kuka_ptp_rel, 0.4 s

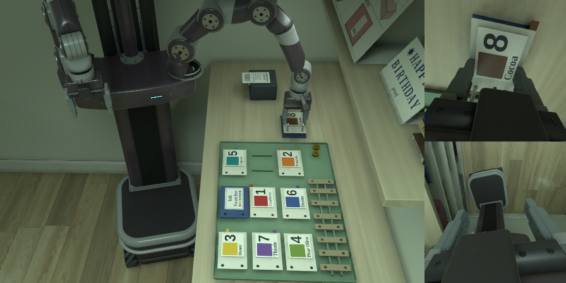R joints -14 -2 2 124 0 55 14, 327 -123 309, 0 0 -100, 0 -100 0, 94. L joints 71 42 25 87 0 27 97, 198 579 38, -1 -1 -100, 23 97 -2, 65. Torso joints 718. Base. Camera 1386 78 1122, -72 11 -69, 17 98 -3

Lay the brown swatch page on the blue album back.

R: PTP_REL {A1 0.05, A2 0.00, A3 0.01, A4 0.01, A5 0.01, A6 -0.01, A7 -0.06}
L: PTP_REL {A1 -0.08, A2 2.24, A3 0.57, A4 -1.33, A5 -0.03, A6 -1.48, A7 0.11}
L: GRIP(62.3)
